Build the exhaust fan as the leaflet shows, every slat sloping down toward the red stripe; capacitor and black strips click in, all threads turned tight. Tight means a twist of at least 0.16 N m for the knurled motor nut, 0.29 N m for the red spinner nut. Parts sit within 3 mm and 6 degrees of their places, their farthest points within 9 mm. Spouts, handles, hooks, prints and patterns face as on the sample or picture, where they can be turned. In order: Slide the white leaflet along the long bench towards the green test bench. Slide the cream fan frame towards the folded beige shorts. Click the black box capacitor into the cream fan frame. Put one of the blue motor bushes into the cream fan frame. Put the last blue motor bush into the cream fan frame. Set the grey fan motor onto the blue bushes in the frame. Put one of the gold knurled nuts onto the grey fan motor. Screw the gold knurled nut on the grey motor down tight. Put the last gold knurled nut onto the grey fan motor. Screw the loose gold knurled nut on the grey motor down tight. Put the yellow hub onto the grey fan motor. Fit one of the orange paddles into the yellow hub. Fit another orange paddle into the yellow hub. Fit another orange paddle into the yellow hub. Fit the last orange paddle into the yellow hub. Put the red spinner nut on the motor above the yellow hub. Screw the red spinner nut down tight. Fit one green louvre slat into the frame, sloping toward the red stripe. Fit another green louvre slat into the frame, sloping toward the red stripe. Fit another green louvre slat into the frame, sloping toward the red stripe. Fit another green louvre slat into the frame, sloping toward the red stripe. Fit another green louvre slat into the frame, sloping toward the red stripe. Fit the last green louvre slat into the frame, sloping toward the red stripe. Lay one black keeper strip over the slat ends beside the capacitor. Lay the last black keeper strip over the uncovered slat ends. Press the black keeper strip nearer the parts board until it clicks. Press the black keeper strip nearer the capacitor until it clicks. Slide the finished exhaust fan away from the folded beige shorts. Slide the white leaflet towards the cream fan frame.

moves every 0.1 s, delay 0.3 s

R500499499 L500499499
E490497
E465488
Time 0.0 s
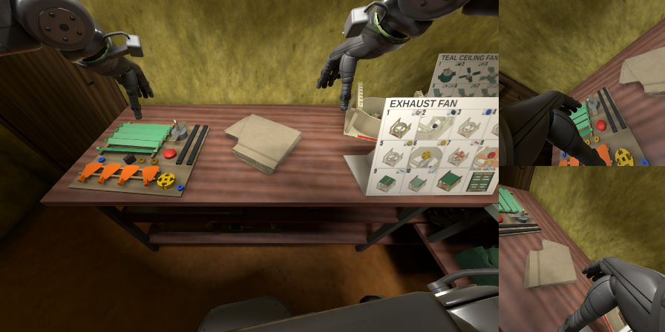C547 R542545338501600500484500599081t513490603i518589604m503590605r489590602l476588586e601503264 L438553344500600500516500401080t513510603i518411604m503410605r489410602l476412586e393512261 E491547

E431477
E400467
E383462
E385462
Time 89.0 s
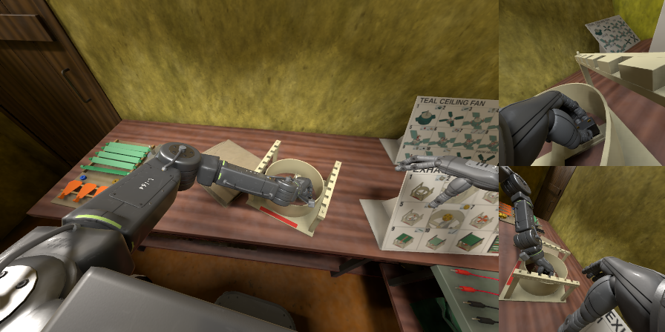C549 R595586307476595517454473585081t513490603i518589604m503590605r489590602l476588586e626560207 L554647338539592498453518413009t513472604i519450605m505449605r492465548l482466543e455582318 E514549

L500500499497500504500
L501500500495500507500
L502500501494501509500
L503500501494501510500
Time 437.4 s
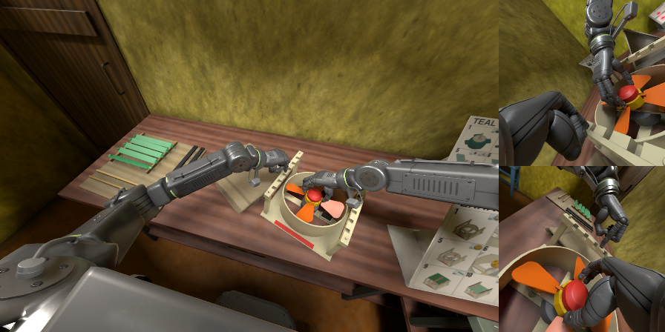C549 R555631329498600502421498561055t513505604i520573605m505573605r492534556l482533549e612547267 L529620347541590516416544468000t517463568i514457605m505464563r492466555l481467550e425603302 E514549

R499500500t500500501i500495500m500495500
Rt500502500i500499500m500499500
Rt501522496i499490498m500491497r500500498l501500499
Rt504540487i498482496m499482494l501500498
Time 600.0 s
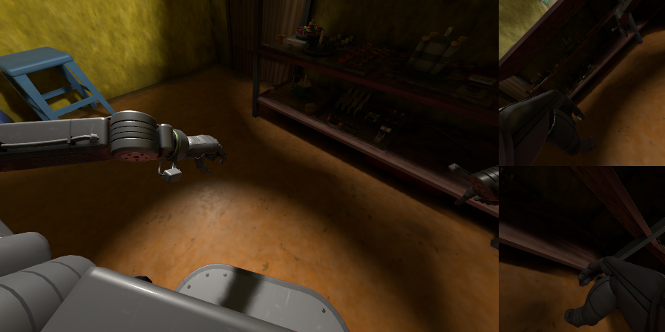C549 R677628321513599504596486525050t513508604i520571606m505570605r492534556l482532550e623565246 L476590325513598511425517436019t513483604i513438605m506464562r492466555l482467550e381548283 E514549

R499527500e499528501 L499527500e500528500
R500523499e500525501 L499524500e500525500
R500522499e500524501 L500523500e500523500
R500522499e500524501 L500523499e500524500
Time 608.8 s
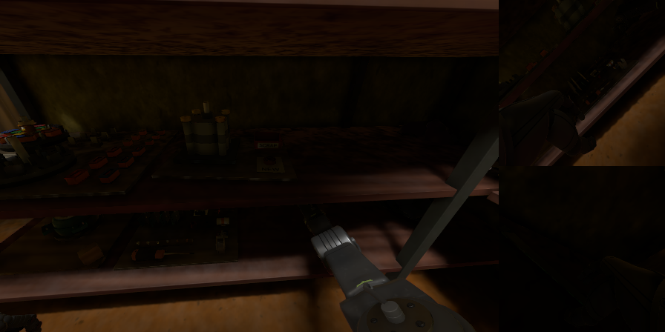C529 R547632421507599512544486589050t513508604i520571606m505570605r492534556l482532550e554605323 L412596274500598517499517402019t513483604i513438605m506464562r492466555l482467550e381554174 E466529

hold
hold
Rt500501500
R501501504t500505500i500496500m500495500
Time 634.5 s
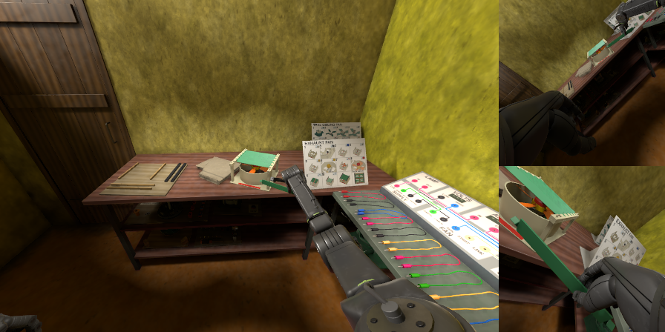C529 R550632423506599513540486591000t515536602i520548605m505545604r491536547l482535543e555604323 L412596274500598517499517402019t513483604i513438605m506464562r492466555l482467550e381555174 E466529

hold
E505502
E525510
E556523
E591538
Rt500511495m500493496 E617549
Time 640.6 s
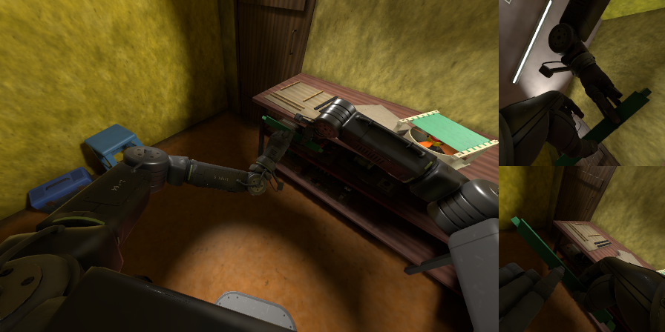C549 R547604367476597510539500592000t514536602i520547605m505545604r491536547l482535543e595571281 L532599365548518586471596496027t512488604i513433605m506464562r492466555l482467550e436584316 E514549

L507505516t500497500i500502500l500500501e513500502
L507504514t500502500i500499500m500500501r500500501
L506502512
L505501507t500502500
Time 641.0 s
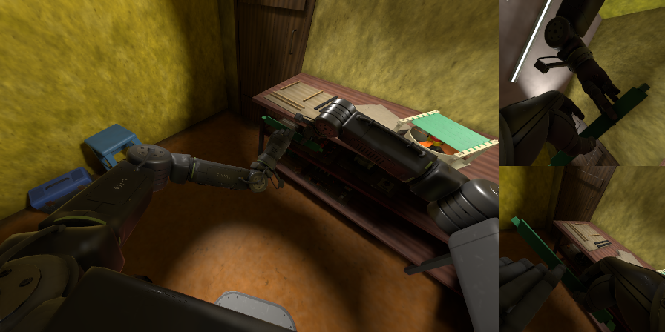C549 R547604367476597510539500592000t514536602i520547605m505545604r491536547l482535543e595571281 L534600368549519585471596495021t512483604i513437605m506463562r492466555l482467550e438583317 E514549

hold
hold
hold
Rt499511495i498492497
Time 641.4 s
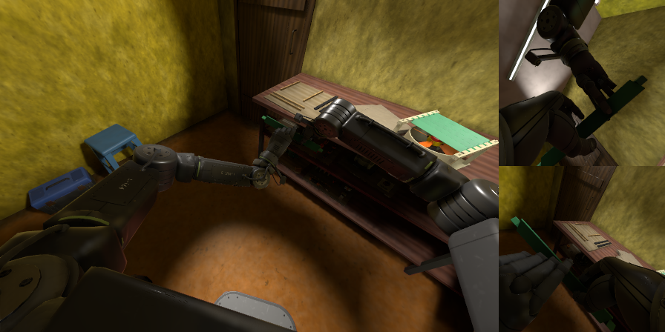C549 R547604367476597510539500592000t514536602i520547605m505545604r491536547l482535543e595571281 L536602372549519585471596495022t512485604i513436605m506463563r492466556l482467550e441583317 E514549

hold
hold
hold
L499500498t500497500i500502500
Lt500495500i500504500
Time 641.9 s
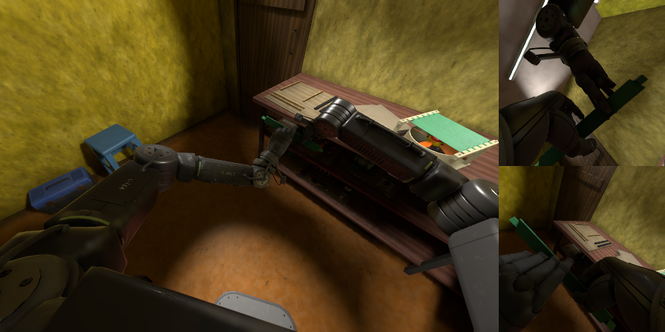C549 R547604367476597510539500592000t514535602i520547605m505545604r491536547l482535543e595571281 L536602373549519585471596495022t512485604i513436605m506463563r492466556l482467550e441583317 E514549

hold
Lt500496500i500503500
Lt500497500i500504500
Lt500497500
Lt500496500i500499500
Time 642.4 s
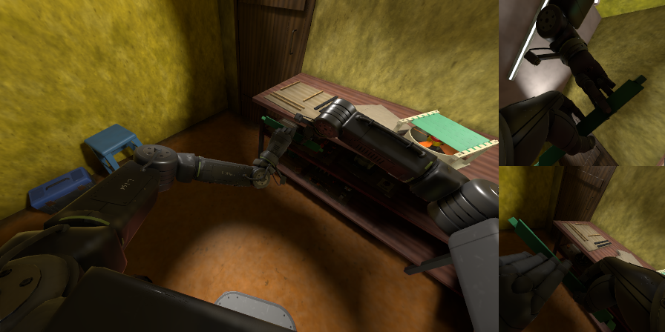C549 R547604367476597510539500592000t514535602i520547605m505545604r491536547l482535543e595571281 L536602372549519585471596495016t512481604i513440605m506464563r492466556l482467550e441583317 E514549

Lt500497499i500502499m500500499l500500499
Lt501494499i501507499m500500497r500500498l501500498
Li501508499
Lm500500497r500500497l501500498
Lt500493499i500507499m500500497l500500498
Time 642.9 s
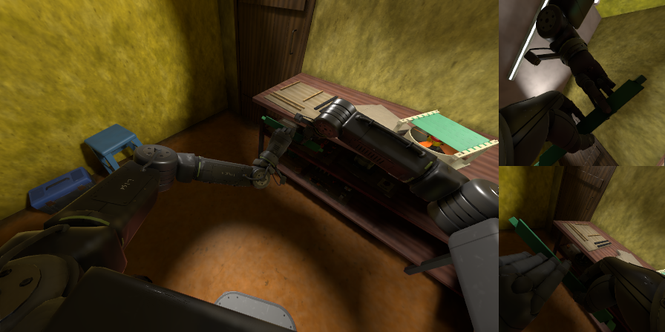C549 R547604367476597510539500592000t514535602i520547605m505545604r491536547l482535543e595571281 L536602372549519585471596495013t512478604i513440605m506464562r492466556l482467550e441583317 E514549

Lr500500498l500500498
Rt500506498i499497499m500497498 Lm500500497r500500498l500500498
Rt499500500i500499500m500499500
Rt500499500i500501500m500501500 Li501507498m500500498r500500498l500499498
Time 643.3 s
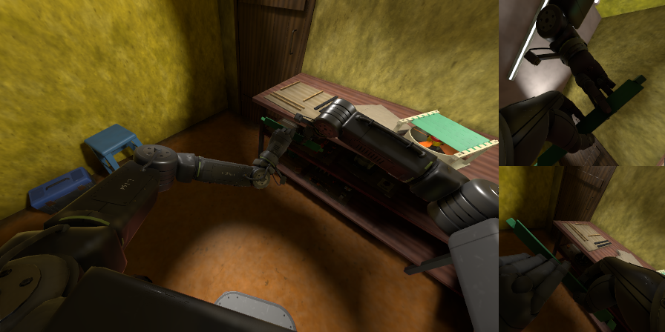C549 R547604367476597510539500592000t514535602i520547605m505545604r491536547l482535543e595571281 L536602372549519585471596495012t513478604i513442605m506463559r492466553l483467548e441583317 E514549

Rt500499500i500502500m500502500
Rt500498500i500502500m500502500
Rt500498500i500503500m500503500 Lt501492498i501505499m500499499r500499499l500499499
Rt499490501i500508500m500510500r500498502l500500502
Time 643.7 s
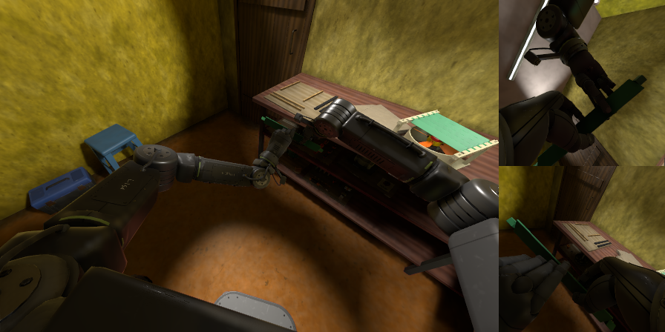C549 R547604367476597510539500592001t514533603i520548605m506546605r491536547l482535543e595571281 L536602372549519585471596495012t512478605i512443605m506463555r492466550l482467545e441583317 E514549

Rt499490501i500508500r500498503l500499503
Rt499491501i500506500m500507501r500499506l501498505
Ri500503500m500503501r500499504 Lt500493498i501506499r499499499
Rr500500504l500500502
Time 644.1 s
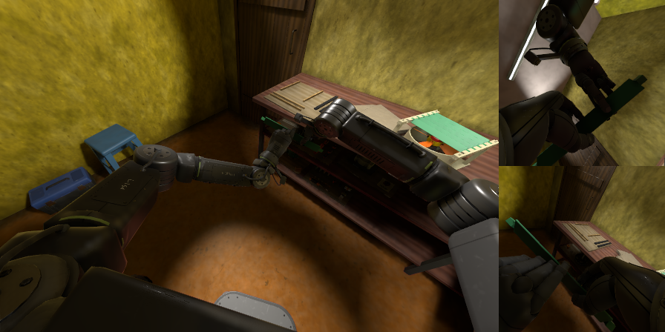C549 R547604367476597510539500592009t514530603i520552605m506551604r491536548l482535543e595571281 L536602372549519585471596495012t513477605i513444605m506463554r492466549l482466544e441583317 E514549

Rl500500501
Rt500499500l500500501
Rr500500501l500500501
Rl500500501
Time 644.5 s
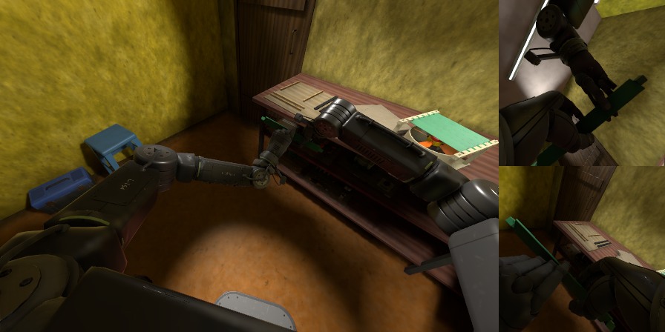C549 R547604367476597510539500592024t513521604i520558605m506558605r491534553l482533548e595571281 L536602372549519585471596495012t513477604i513443605m506462554r492465548l482466544e441583317 E514549

hold
Rl501500501
hold
R502497498
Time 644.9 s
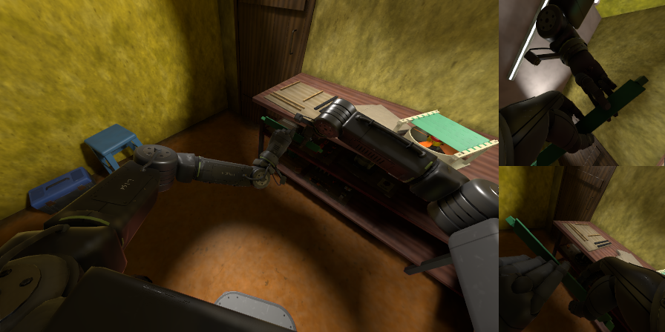C549 R547604367476597510539500592025t513520604i520558605m506558605r491534555l482533549e595571281 L536602372549519585471596495012t512477604i513443605m506462554r491465548l482466544e441583317 E514549

R506493497
R511488495500499500500
R514486493500498500500
R519486490502496499500
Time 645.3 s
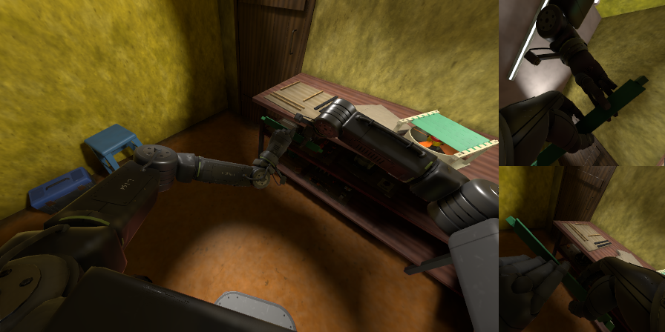C549 R547604367476597510539500592025t513520604i520558605m506558605r491534555l482533550e595571281 L536602372549519585471596495012t512477604i513443605m506462554r491465548l482466544e441583317 E514549

R523488488504492497500
R529490486506486495500
R536491484509480492500
R540487484512476491500e535493463 L498498499498500501500
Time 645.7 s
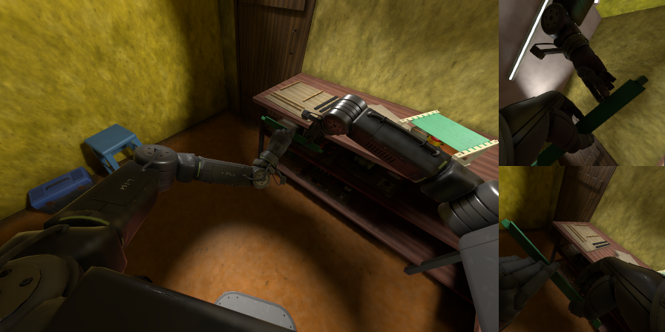C549 R551600365477597510537499593025t513520604i520558605m506558605r491534555l482533550e598570278 L536602372549519585471596495012t512477604i513443605m506462554r491465548l482466544e441583317 E514549

R539479486514473492500 L496498498494499503500
R534472490515473493500 L493497498490498505500
R526468495513476495500 L491496498486497506500
R518469499511481496500 L491495498485497506500t502493499
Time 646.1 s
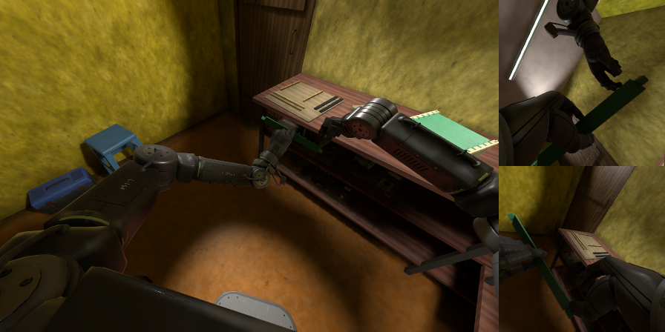C549 R562597361481597515518489598025t513520604i520558605m506558605r491534555l482533550e608569269 L536602372549520585471596494012t512477604i513443605m506462554r491465548l482466544e441583317 E514549

R511475501509486498500 L490496498484497506500e487484503
R506483501506491499500 L491496498484497507500
R503490500 L490496498484497507500
L491496497484497506500
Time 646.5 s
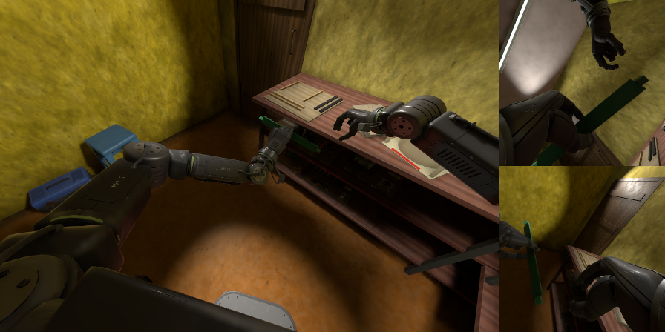C549 R571588359483596524490474596025t513520604i520558605m506558605r491534555l482533550e615565260 L533601372545534583466592481012t512477604i513443605m506462554r491465548l482466544e436580318 E514549

L490496498484497506500
L491496498484497506500
L490496498484497506500e495477504
L491496497483498505500
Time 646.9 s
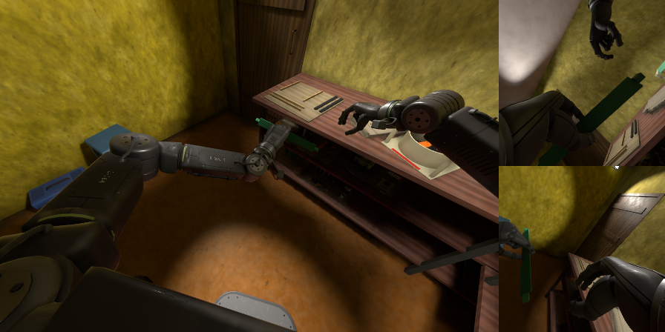C549 R573584360481594527482469593025t513520604i520558605m506558605r491534555l482533550e616564259 L531601372540549577461585466012t514478605i513443605m506462554r491465548l482466544e432575319 E514549

L491496498483498505500t499492498
L490496498483497505500
L490497498483497505500
L491497498484497505500
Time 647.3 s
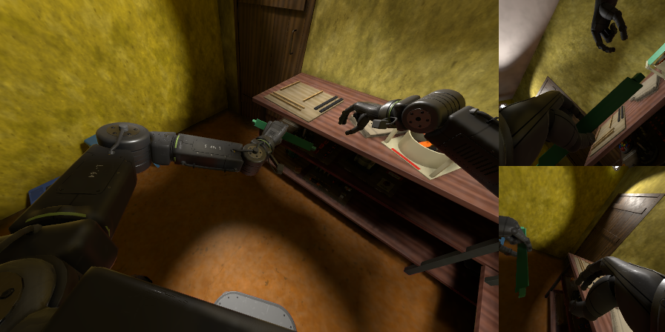C549 R573584360481594527482469593025t513520604i520558605m506558605r491534555l482533550e616564259 L527601371533567567457574448012t514478605i513443605m506462554r491465548l482466544e430568320 E514549

L491497499483497505500
L491497499483497504500
L490497499483497504500e500478501
Re499500501 L490496499484497504500e501478500
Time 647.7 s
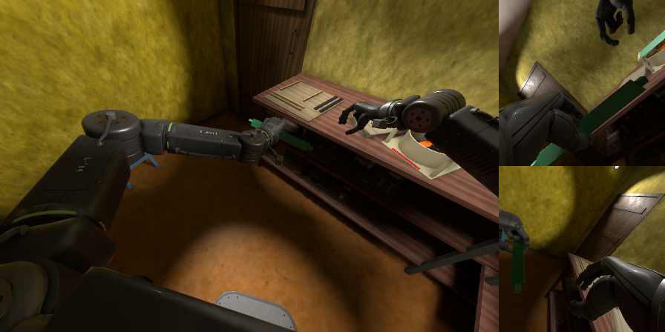C549 R573584360481594527482469593025t513520604i520558605m506558605r491534555l482533550e616564259 L524600370527580554455560434012t512477605i513443605m506462554r491465548l482466544e428561320 E514549

L491496499485497503500t502493498e501479500
L493497499488498502500e501487500
L496498499e501492500
Le501496500
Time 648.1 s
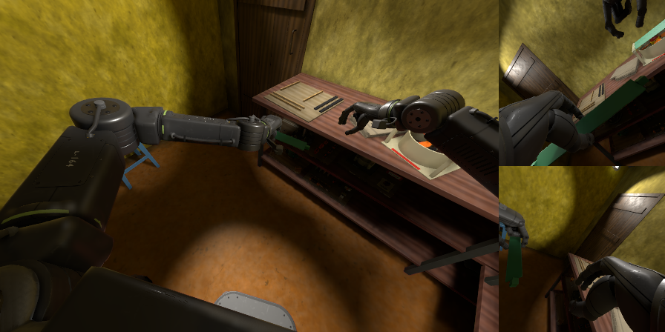C549 R573584360481594527482469593025t513520604i520558605m506558605r491534555l482533550e616564259 L521600370522590538455544423012t512477605i513443605m506462554r491465548l482466544e428555320 E514549

L499499499499500501500
hold
hold
hold
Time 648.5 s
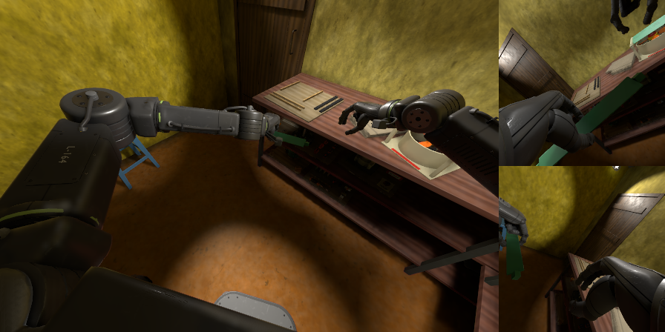C549 R573584360481594527482469593025t513520604i520558605m506558605r491534555l482533550e616564259 L520600370520594529455535418012t513477604i513443605m506462554r491465548l482466544e428551320 E514549

hold
hold
hold
R498500498
